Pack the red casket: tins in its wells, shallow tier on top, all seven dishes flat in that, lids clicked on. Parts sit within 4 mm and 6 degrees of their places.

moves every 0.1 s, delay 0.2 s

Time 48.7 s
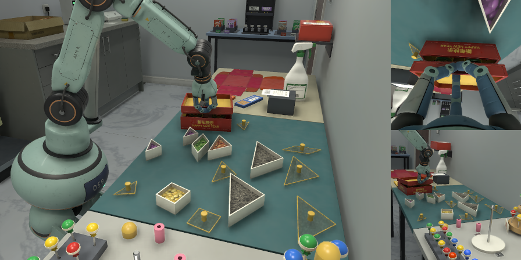C526 R517606518512591539419487557003t500496645i506503646m486509648e436502484

R500499500
hold
hold
hold
R500496500
R499493500503501500500
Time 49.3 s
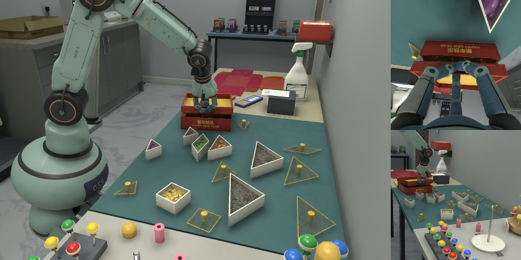C526 R517606518512591539419487557003t500496645i506503646m486509648e436502484

R498494499505502499500
R498498499506503499500
R498503500506503500500
R499505500504502500500
R500503499
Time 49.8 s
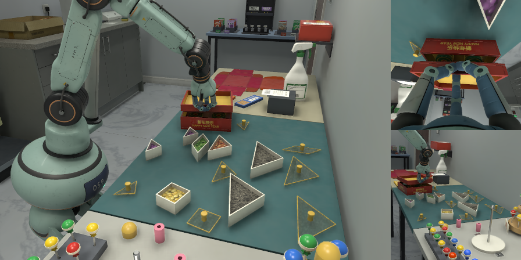C526 R516605518514589544420484559003t500496645i507503646m486509648e434502483

hold
hold
hold
R499500500502500500500
R498501501503501500500
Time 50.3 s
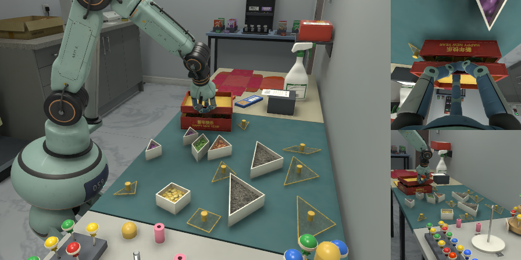C526 R516606518515588545421483559003t500496645i507503646m486509648e435502483

R498502502
R499502502502501500500
R500503501
R500503500502500500500
R500503500
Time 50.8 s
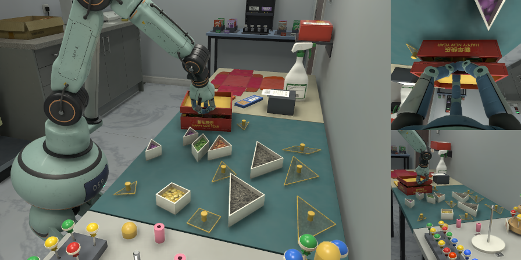C526 R516608519515587546422482560003t500496645i507503646m486509648e435502483

R500504500
R500504500
R499504500
R499504500
R500504499
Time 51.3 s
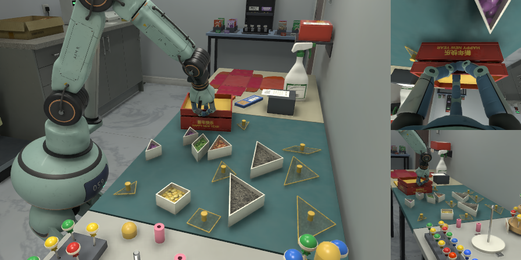C526 R516610519515587547422482560003t500496645i507503646m486509648e437503483

R500502499
hold
R500499500
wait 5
R500499500500500500500t500520486i473486478m530481476
Rt500507494i486493490m519488487
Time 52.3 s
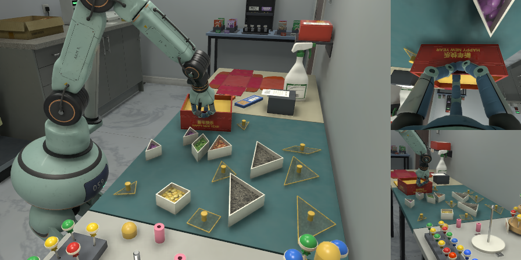C526 R516612519515587547422482560003t500496645i507503646m486509648e438503483

Rt500492500i503503499m504496496
R500499500t500487501i509506501m499500498
Ri508507502m498500499
Ri507507502
Ri503503501
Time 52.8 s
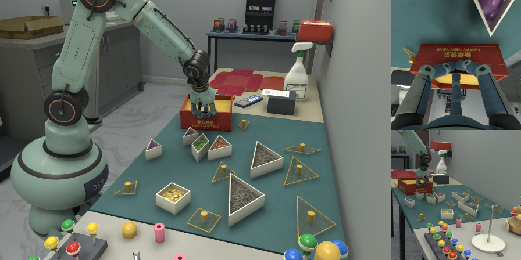C526 R516612519515587546422482560010t500489645i510504645m486509647e438503483

Ri501501500
R499499500t500493500i505502500m495502499
R499496500m494503499
R500491500i504502500
R501482500m498501500
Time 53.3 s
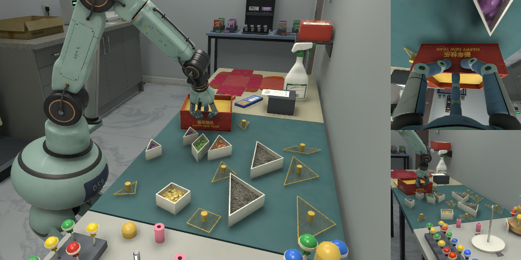C526 R516611519515587547422482560026t500479646i518510647m482510646e437503483

R501476499500501501500m500500501
R505479493499506503500
R510486484498512506500
R519493471496522511500
R527498459494531515500
